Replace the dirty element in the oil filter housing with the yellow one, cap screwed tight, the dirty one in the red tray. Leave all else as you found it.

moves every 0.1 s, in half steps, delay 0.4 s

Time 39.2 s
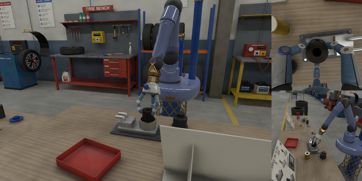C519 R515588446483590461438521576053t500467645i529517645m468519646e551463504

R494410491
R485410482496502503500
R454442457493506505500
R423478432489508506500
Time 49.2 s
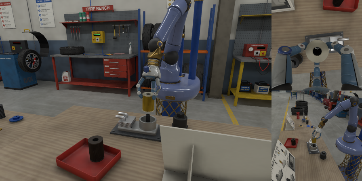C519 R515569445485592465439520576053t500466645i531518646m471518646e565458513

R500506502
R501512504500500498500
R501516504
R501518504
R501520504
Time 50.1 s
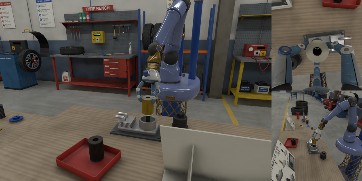C519 R515574446485593465439519577053t500466645i531518646m471518646e563459510

R500544502
R500540502500500498500
R500532502
R500524502
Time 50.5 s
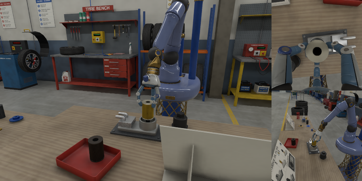C519 R515579446485592465439519577053t500466645i531518646m471518646e560460507

R500516502
hold
R500506500
Rt500527489i465479480m532483483
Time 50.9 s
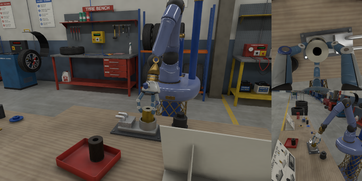C519 R515588446486592465439520577053t500466645i531518646m471517646e552463503

hold
Rt500521492i472483486m526487488
Rt500507498i490494497m509495497
R500504500t500499500i500500501m499500500
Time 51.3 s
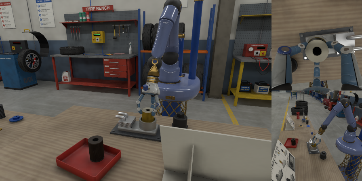C519 R515589447486592464439520577053t500465645i532517646m472517645e550463503

Rt500499500i501501500m499501500
Rt500499500m498501500
R500500498t500498500i501501500m498501500
R500496500t500494500i504502500m494504500
R500484502t500487501i510506500m489507501
R503468504500498502500t500490501i509506500m489506501
R505438507503486506500i506504500
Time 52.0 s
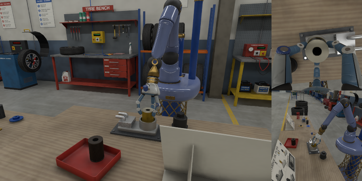C519 R515590447486592465439520577058t500463646i534518646m470518646e550464503

R512416512508468509500i502502500
R531418517513442516500
R556442517518420521500
R584472514518408523500
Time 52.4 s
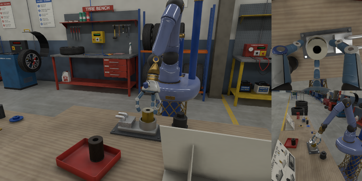C519 R516585447486592464438519576080t500452647i542524646m459524647e554462504

R604498513518402523500
R608518514516404522500
R604534517516404520500
R596548518513404518500
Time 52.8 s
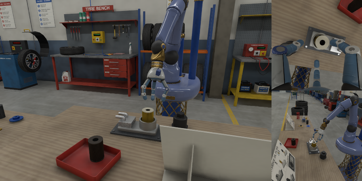C519 R524571451490594467409504541082t500451647i543525646m457525647e563456517

R584556518511412514500
R561546514508434509500
R538532510505456505500
R519516505502478502500
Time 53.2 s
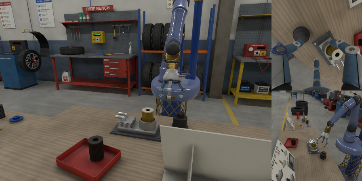C519 R546576454495596473405487472082t500451647i543525646m457525647e566454521

hold
hold
R500500500
hold
